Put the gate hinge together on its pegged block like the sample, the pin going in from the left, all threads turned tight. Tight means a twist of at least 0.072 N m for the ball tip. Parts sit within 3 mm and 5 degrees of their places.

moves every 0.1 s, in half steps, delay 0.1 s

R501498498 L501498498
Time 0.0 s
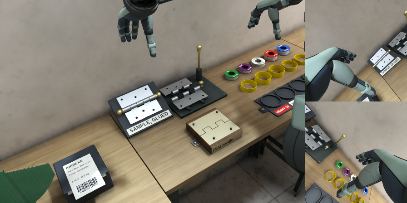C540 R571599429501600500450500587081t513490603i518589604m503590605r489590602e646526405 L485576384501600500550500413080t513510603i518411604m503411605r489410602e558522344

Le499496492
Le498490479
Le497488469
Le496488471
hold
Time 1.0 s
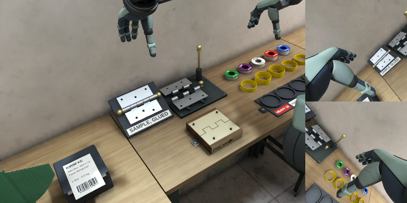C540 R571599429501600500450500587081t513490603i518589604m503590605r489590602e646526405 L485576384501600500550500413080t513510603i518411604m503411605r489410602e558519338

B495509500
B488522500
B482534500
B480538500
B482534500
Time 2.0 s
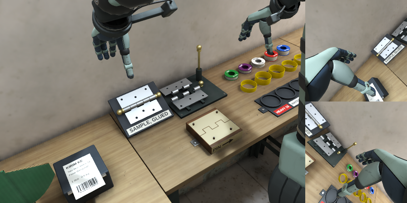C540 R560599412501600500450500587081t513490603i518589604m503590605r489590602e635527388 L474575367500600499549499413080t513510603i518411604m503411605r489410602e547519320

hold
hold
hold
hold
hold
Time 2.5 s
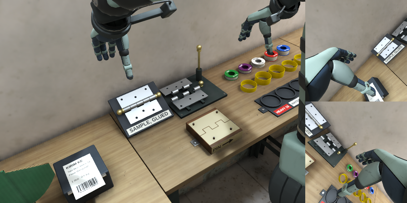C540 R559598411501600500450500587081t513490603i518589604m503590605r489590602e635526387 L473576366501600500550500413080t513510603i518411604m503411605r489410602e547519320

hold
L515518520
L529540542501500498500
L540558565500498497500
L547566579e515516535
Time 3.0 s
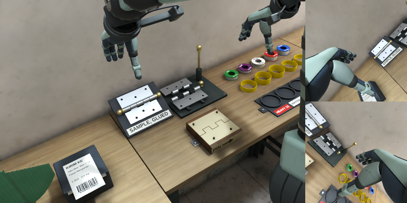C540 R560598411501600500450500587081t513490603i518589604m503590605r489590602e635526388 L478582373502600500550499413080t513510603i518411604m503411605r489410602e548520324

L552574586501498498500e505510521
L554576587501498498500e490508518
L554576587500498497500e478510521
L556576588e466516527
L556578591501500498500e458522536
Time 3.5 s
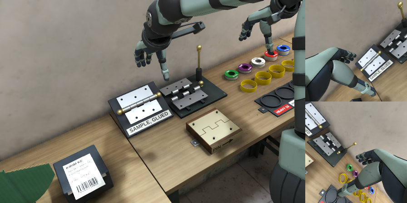C540 R560599411501600500450500587081t513490603i518589604m503590605r489590602e635526388 L492602398504600499551497414080t513510603i518411604m503411605r489410602e548524331

L555578592502500497500e452532547
L554576590e452544554
L556576588501498498500e459556562
L554574587501498498500e469568569
L552576583501498498500e481576569
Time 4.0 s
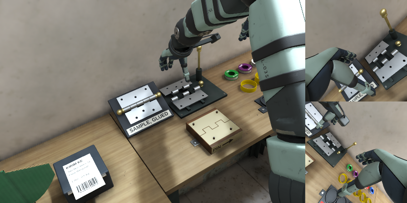C540 R560599411501600500450500587081t513490603i518589604m503590605r489590602e635526387 L507624424507600500552496415080t513510603i518411604m503411605r489410602e537534344

L542574566501498498500e485576560
L529572545e487570547
L513560519503500500500
L505546503
L500524497
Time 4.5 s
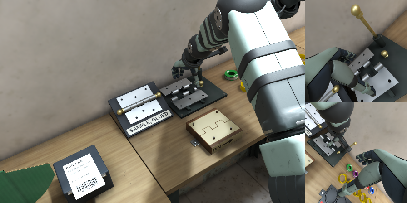C540 R560599412501600500450500587081t513490603i518589604m503590605r489590602e635526387 L515644438508600500553496415080t513510603i518411604m503411605r489410602e533552358

hold
hold
hold
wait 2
L499496494
hold
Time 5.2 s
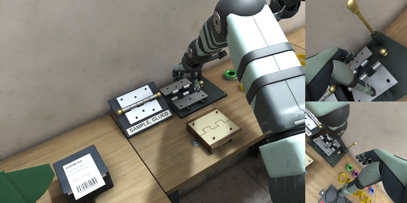C540 R560599411501600500450500587081t513490603i518589604m503590605r489590602e635526387 L514646437508600501553496415080t513510603i518411604m503411605r489410602e532554359

hold
hold
L497508498
L493518495500498500500
L495524494
L499524494
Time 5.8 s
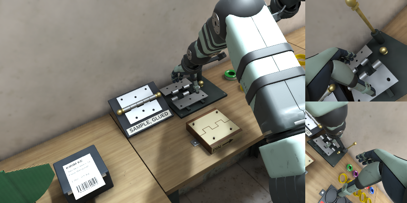C540 R560599411501600500450500587081t513490603i518589604m503590605r489590602e635526387 L514648437508600500554496416080t513510603i518411604m503411605r489410602e532554360

L503518495
L506510492
L510504482
L512498476e492492494
L511498478e487494494
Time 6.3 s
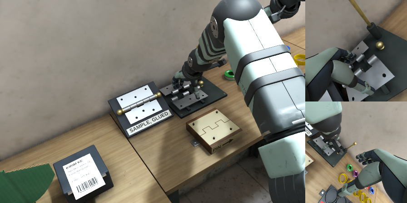C540 R560599411501600500450500587081t513490603i518589604m503590605r489590602e635526387 L515652435508600501554496416080t513510603i518411604m503411605r489410602e532556360

L506498485e488498496
L503494492
L501488498
L497480505
L494474508
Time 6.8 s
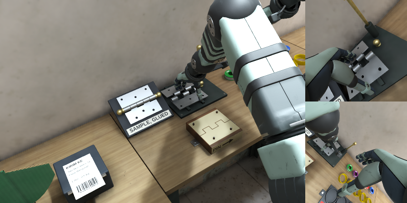C540 R560599411501600500450500587081t513490603i518589604m503590605r489590602e635526387 L516651432508600501554496416080t513510603i518411604m503411605r489410602e530554359

L495480507
hold
hold
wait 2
Li501500500r500507501
Lm501500500r500532497
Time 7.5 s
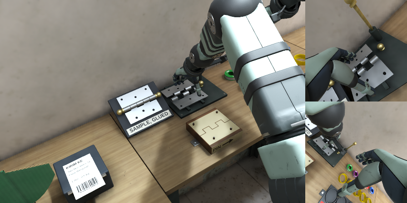C540 R560599411501600500450500587081t513490603i518589604m503590605r489590602e635526387 L515647434508600501554496416080t513510603i518411604m503411605r489410602e530552358

Li502500500m502500500r501553476
Lr502546460
Lr501523459
hold
Lr501499491
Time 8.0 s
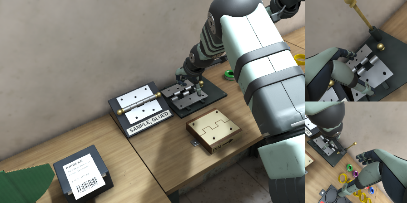C540 R560599411501600500450500587081t513490603i518589604m503590605r489590602e635526387 L515647434508600501554496416080t513510603i520411604m505411605r491467566e530552358

Lr501499497
L498498499t500497501i500506501m500503500
L495500504t500493501i500510501m500507500r500500499
L490502510500502503500t500490501i500512501m500510500
L486504517t500489500i500511500m500511500
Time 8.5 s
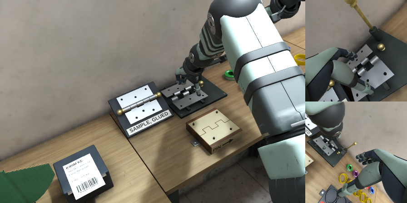C540 R560599411501600500450500587081t513490603i518589604m503590605r489590602e635526387 L515648434508600501554496416079t513508604i520417605m505414605r492466556e529553358

L483504520499502504500t500490500i500504500m500511500
L481504521501502506500t500496500i500504500m500505500
L481504521501504506500t500495500i500504500m500505500
L482504522501504506500t500494500i500502500m500502500
L483504520t501481499i500507500m500508499r500500498
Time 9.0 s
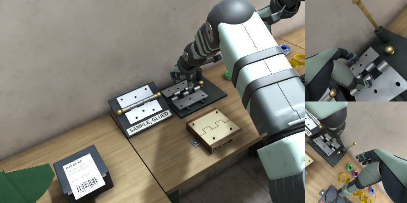C540 R560599411501600500450500587081t513490603i518589604m503590605r489590602e635526387 L510649440503600500552499414055t513495605i520428606m505427605r492466556e529559361

L485504518500502503500t500499500i500501500m500502500r499500500
L488504514502502504500t500503500r500500501
L491506509r500500501
L493510503
L497518500
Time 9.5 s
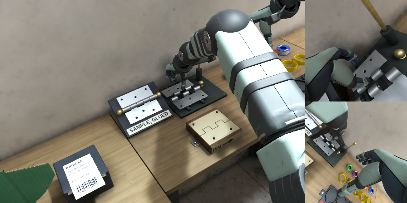C540 R560599411501600500450500587081t513490603i518589604m503590605r489590602e635526387 L505651445500600501550501414047t513490605i520430605m505430605r492466556e529564363

L498518499
L501518498
L502516497
L501512496
L500508497
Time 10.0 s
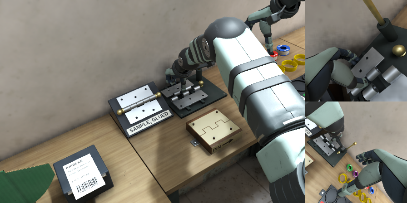C540 R560599411501600500450500587081t513490603i518589604m503590605r489590602e635526387 L505656446500600501550501414048t513491605i520430605m505430605r492466556e528568364

hold
hold
L501496496
L501492496
L500492497
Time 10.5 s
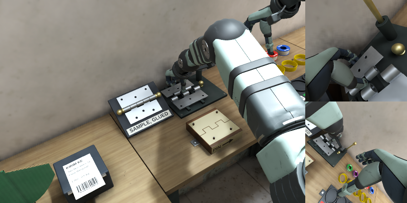C540 R560599411501600500450500587081t513490603i518589604m503590605r489590602e635526387 L505657445500600501550501414048t513491605i520430605m505430605r492466556e528569365

L500494497
hold
hold
hold
L501498498499502502500t500496500i500503500m500503500
Lt500494500i500505500m500505500
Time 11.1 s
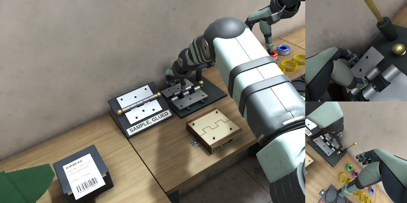C540 R560599411501600500450500587081t513490603i518589604m503590605r489590602e635526387 L505656445500600501550501414048t513491605i520430605m505430605r492466556e528568364

Lm500505500
Lt500495500i500505500m500505500
Lt500498500i500501500m500501500
Lt500491499i500504499m500504499r500500498
Lt501484497i499507499m500506498
Lt501482497i499508499m500508498r500500497
Lt501482496i499509499m500509498
Lr500500498
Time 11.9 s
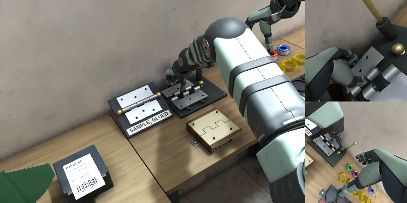C540 R560599411501600500450500587081t513490603i518589604m503590605r489590602e635526387 L505656445499600500550501413038t513485604i520435605m505435605r492466553e529568364

L500498497r500500498
Lr500500498
hold
Lr500500498
hold
L500496497
L500492497r500499498
L501486498
L501478498
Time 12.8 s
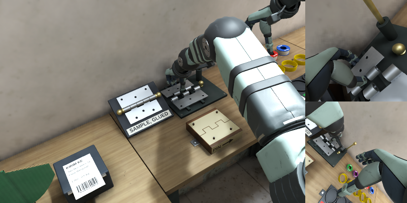C540 R560599411501600500450500587081t513490603i518589604m503590605r489590602e635526387 L505656445499600500550501413038t513485604i520435605m506435605r492466549e529568364

L501472498
L501470496r500499499
L506468485500508500500
L511466471500518500500
L517474458500532500500
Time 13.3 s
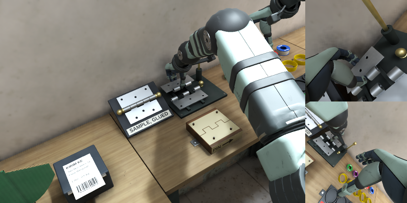C540 R560599411501600500450500587081t513490603i518589604m503590605r489590602e635526387 L505649444499600500547501412038t513485604i520435605m506435605r492464547e529562362

L522484452500546500500
L523488446500558500500
L525490444498564499500
L523492446498568499500
L523496450498570499500
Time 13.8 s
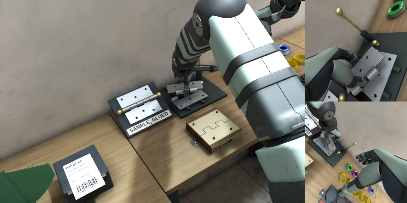C540 R560599411501600500450500587081t513490603i518589604m503590605r489590602e635526387 L511645431499600501503501400038t513485604i520435605m506435605r492464547e522550354

L521498453500570500500
L521498453500568500500
L523498453498568499500
L523496453498570499500
L522498452500570500500
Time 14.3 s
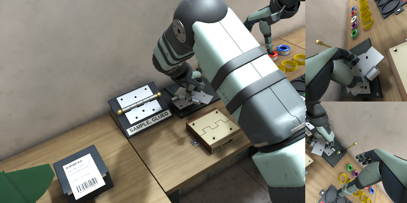C540 R560599411501600500450500587081t513490603i518589604m503590605r489590602e635526387 L518645418500600500441500420038t513485604i520435605m506435605r492464547e514550350

L523498453500570500500
L522498454500568500500
L521498456500568500500
L521500456500570500500
L520500458500570500500
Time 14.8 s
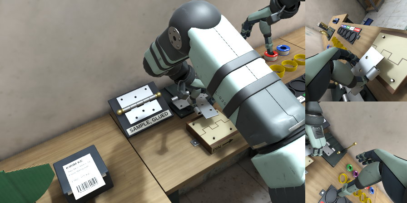C540 R560599411501600500450500587081t513490603i518589604m503590605r489590602e635526387 L523645406500600501403500474038t513485604i520435605m506435605r492464547e512554352

L521500456500568500500
L523500457500568500500
L521500456499568502500
L521500456499568502500
L522500459500566500500
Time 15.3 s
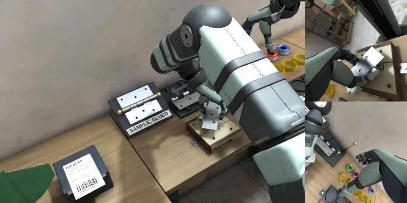C540 R560599411501600500450500587081t513490603i518589604m503590605r489590602e635526387 L528645394500600501408500540038t513485604i520435605m506435605r492464547e519557357

L518502461500562500500
L513508470500554500500
L509512480500542500500
L505512486500530500500e524504507
L502508490500520500500e515502503
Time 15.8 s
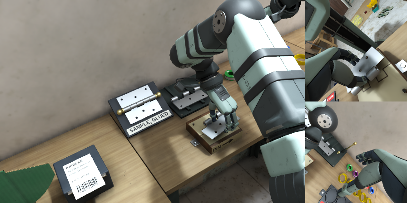C540 R560599411501600500450500587081t513490603i518589604m503590605r489590602e635526387 L533647386501600501443500582038t513485604i520435605m506435605r492464547e534558362

L502502494500510500500e506504502
Le500504500
hold
L500498497502500501500
hold
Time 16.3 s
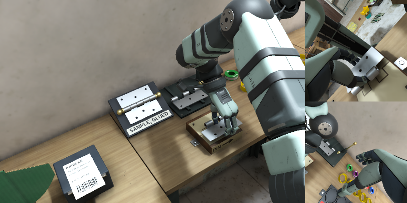C540 R560599411501600500450500587081t513490603i518589604m503590605r489590602e635526387 L533648385501600500451500587038t513485604i520435605m506435605r492464547e536558362

L501498498
hold
L498500499
L496502499
L496504499
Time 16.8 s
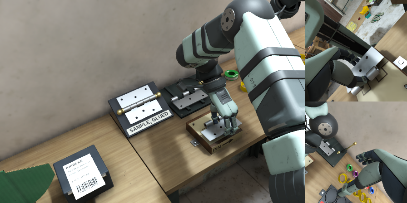C540 R560599411501600500450500587081t513490603i518589604m503590605r489590602e635526387 L533649385500600501451499587038t513485604i520435605m506435605r492464547e536558362

L497506498
L500506497
L502506497
L501504498
L500502497
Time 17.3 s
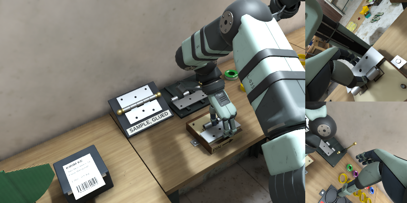C540 R560599411501600500450500587081t513490603i518589604m503590605r489590602e635526387 L532651386500600501451500587038t513485604i520435605m506435605r492464547e536559363

L500500497
hold
hold
L501500498t501487498i500507499m499507498
Lt500496500i500502500m500503500
Lt500501500i500499500m500499500
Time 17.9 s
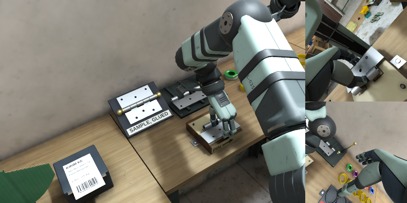C540 R560599411501600500450500587081t513490603i518589604m503590605r489590602e635526387 L532651386500600501451500587038t513485604i520435605m505435605r492464547e536560363

hold
Li500499500m500499500
Lt500501500i500499500m500499500
Lt500503500i500497500m500497500
Lt500504500i500495500m500495500
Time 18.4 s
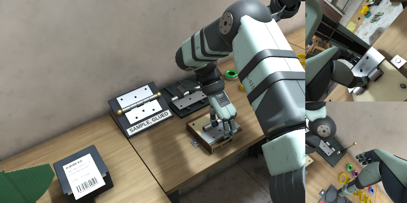C540 R560599411501600500450500587081t513490603i518589604m503590605r489590602e635526387 L532651386500600501451500587041t513487604i520433605m505433605r492464547e536560363

Li499494500m500494500
hold
hold
L500498497i500501500
L500496497i501502500
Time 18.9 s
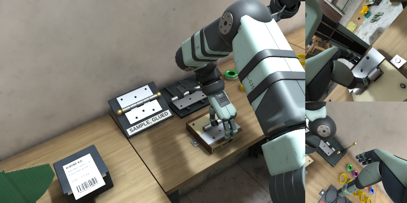C540 R560599411501600500450500587081t513490603i518589604m503590605r489590602e635526387 L532651386500600501451500587050t513490604i519427605m505428605r492464547e536560363

L500490497t500501500m500501500r500500501
L502484497i500502500m500502500r500501504
L502478497i500501500m500503500r500502505
L500476497500498500500m500502500r500502506
L495480507502486501500
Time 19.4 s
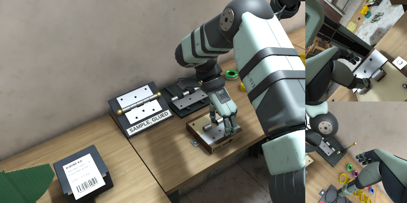C540 R560599411501600500450500587081t513490603i518589604m503590605r489590602e635526387 L532648386500600501451499587049t513491604i520429605m505429605r492466551e536558362

L494484515502472501500r500500503
L490484525503460502500r500500502
L487484530503450502500
L486488534502438504500
L486494534501430506500
